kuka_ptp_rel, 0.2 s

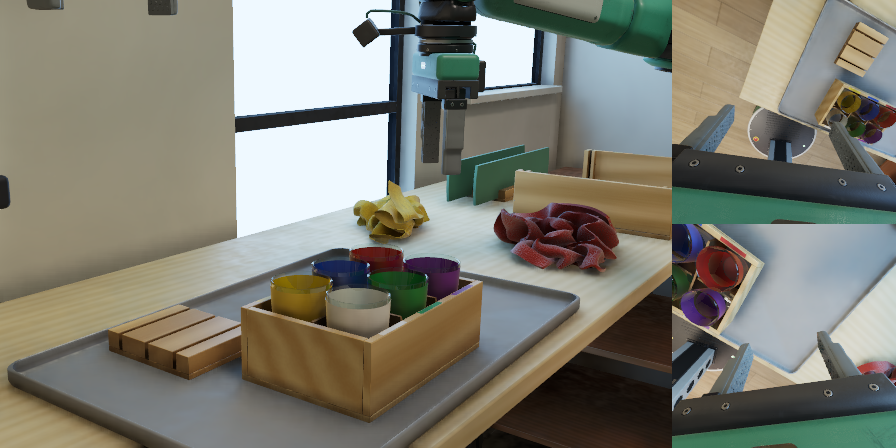R joints 92 69 -80 117 95 -100 17, 491 -358 192, 0 0 -100, 53 -85 0, 75. L joints 119 25 -98 84 116 -97 59, 602 91 355, 0 0 -100, 0 -100 0, 110. Torso joints 551. Base. Camera 255 534 331, 37 -90 -23, -92 -38 1

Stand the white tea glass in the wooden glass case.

R: PTP_REL {A1 -0.07, A2 0.75, A3 0.18, A4 -0.31, A5 -0.04, A6 -0.14, A7 -1.06}
